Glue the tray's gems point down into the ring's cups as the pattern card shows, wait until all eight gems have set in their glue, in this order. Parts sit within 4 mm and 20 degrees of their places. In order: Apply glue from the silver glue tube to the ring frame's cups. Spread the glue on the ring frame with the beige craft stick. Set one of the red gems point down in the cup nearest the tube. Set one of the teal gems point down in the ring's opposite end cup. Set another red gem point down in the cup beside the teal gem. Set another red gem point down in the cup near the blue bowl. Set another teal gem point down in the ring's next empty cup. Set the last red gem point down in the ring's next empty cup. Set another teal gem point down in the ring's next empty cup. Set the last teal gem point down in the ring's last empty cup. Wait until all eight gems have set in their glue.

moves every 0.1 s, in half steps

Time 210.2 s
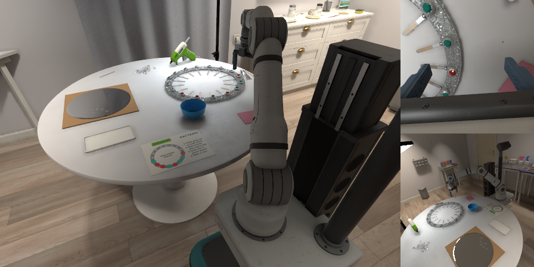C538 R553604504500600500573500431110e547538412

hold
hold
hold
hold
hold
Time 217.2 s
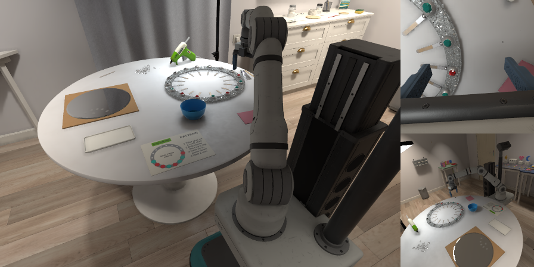C538 R553604504500600500573500431110e547538412

hold
hold
hold
hold
hold
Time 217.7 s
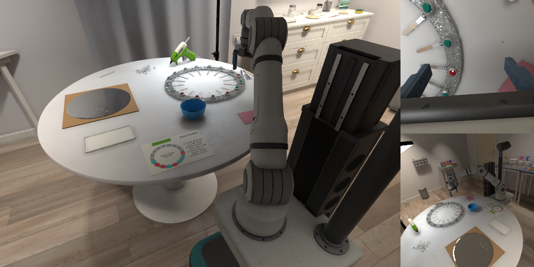C538 R553604504500600500573500431110e547538412

hold
hold
hold
hold
hold
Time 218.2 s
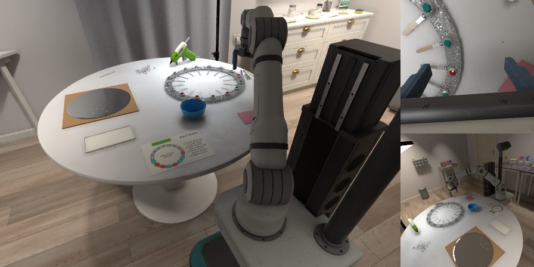C538 R553604504500600500573500431110e547538412

hold
hold
hold
hold
hold
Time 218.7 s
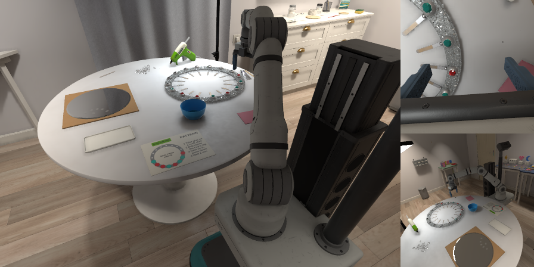C538 R553604504500600500573500431110e547538412

hold
hold
hold
hold
hold
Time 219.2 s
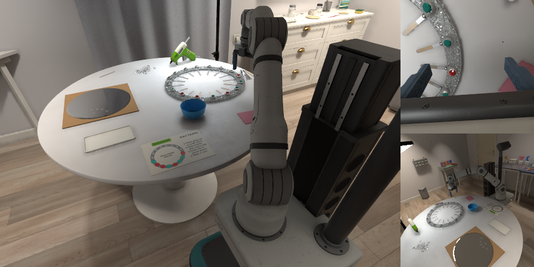C538 R553604504500600500573500431110e547538412

hold
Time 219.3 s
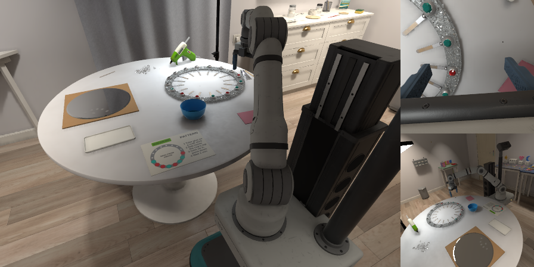C538 R553604504500600500573500431110e547538412

hold
hold
hold
hold
hold
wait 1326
done
